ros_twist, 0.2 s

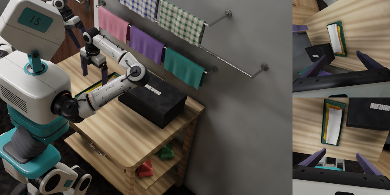R 316 -111 226, 1 -3 -100, -8 -100 3, 128. L 481 120 224, 7 -52 -85, 14 85 -51, 128. Base. Camera -694 -1092 1480, 60 40 -70, 60 -79 7

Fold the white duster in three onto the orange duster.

right_twist: {linear: {x: -0.004, y: -0.047, z: 0.023}, angular: {x: 0.13, y: -0.04, z: 0.00}}
right_gripper: {position: 0.128}
left_twist: {linear: {x: -0.025, y: 0.034, z: 0.023}, angular: {x: 0.06, y: -0.05, z: 0.01}}
left_gripper: {position: 0.128}
cmd_vel: {linear: {x: 0.000, y: 0.000}, angular: {z: 0.00}}
